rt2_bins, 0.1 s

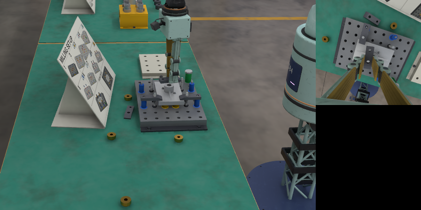R 659 117 133, -1 2 -100, 17 -99 -2, 25. Camera 902 1644 904, -11 -86 -50, -99 11 3

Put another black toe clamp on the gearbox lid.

0 140 115 126 128 129 120 255
